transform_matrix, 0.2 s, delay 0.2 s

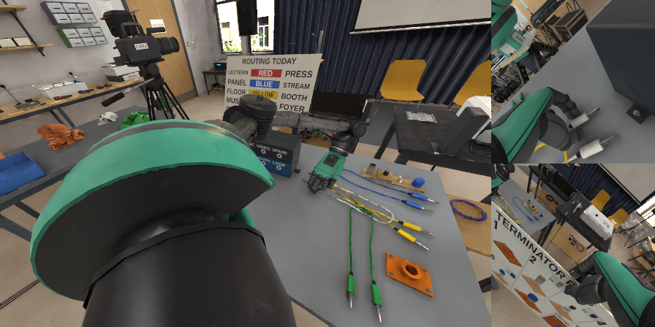R 582 -330 372, -6 0 -100, 71 70 -4, 0, tips 16 40 125, 22 53 126, 4 51 123, -12 48 122, -27 48 108. L 428 388 15, -2 3 -100, 92 39 -1, 24, tips 15 -27 124, 24 -66 125, 6 -66 125, -10 -40 66, -22 -39 59. Base. Head 69 37. Camera 72 81 480, 23 74 -63, 93 -36 -9
right matrix: -0.700 0.712 -0.063 0.582 0.713 0.701 0.001 -0.330 0.045 -0.045 -0.998 0.372; gripper: 0.000; thumb: 0.016 0.040 0.125; index: 0.022 0.053 0.126; middle: 0.004 0.051 0.123; ring: -0.012 0.048 0.122; little: -0.027 0.048 0.108
left matrix: -0.391 0.920 -0.022 0.428 0.920 0.391 0.034 0.388 0.040 -0.007 -0.999 0.015; gripper: 0.024; thumb: 0.015 -0.027 0.124; index: 0.024 -0.066 0.125; middle: 0.006 -0.066 0.125; ring: -0.010 -0.040 0.066; little: -0.022 -0.039 0.059
base: 0.000 0.000 0.000
head: 1.204 0.652

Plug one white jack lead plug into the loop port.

right matrix: -0.700 0.712 -0.062 0.582 0.713 0.701 0.001 -0.330 0.044 -0.044 -0.998 0.373; thumb: 0.013 0.075 0.106; index: 0.018 0.029 0.115; middle: 0.005 0.044 0.120; ring: -0.011 0.042 0.119; little: -0.027 0.048 0.109
left matrix: -0.391 0.920 -0.021 0.428 0.920 0.392 0.034 0.388 0.040 -0.006 -0.999 0.010; middle: 0.006 -0.067 0.125; ring: -0.010 -0.040 0.067; little: -0.021 -0.040 0.059
head: 1.203 0.651
